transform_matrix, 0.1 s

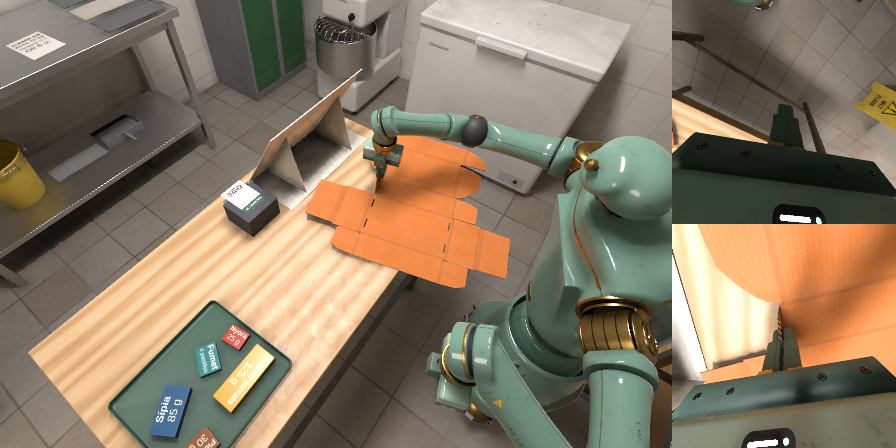R 669 -203 66, -1 -6 -100, -100 5 0, 2. L 429 401 174, 1 -1 -100, 1 100 -1, 0. Base. Camera 575 612 911, 17 -56 -81, -96 -28 0
right matrix: -0.049 -0.999 -0.006 0.669 -0.997 0.049 -0.059 -0.203 0.059 0.003 -0.998 0.066; gripper: 0.002
left matrix: -1.000 0.006 0.009 0.429 0.006 1.000 -0.008 0.401 -0.009 -0.008 -1.000 0.174; gripper: 0.000
base: 0.000 0.000 0.000

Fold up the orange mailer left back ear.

right matrix: 0.073 -0.997 0.001 0.671 -0.996 -0.073 -0.059 -0.250 0.059 0.004 -0.998 0.066; gripper: 0.000
left matrix: -1.000 0.007 0.009 0.429 0.006 1.000 -0.007 0.402 -0.009 -0.007 -1.000 0.173
